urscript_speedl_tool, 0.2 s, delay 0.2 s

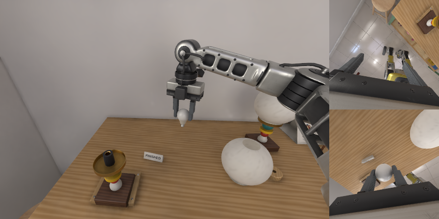R 66 258 434, 0 100 0, 88 0 -47, 44. L -340 159 13, 0 100 0, 90 0 44, 110. Base. Camera 518, 0 48 88, 100 0 0

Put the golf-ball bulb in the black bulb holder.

speedl(in_tool([-0.169, -0.171, -0.001, 0.01, 0.00, -0.35]), a=5) # right
rq_move(160) # right
speedl(in_tool([0.000, 0.000, 0.000, 0.00, 0.00, 0.00]), a=5) # left
rq_move(0) # left
set_base([0.000, 0.000, 0.00])
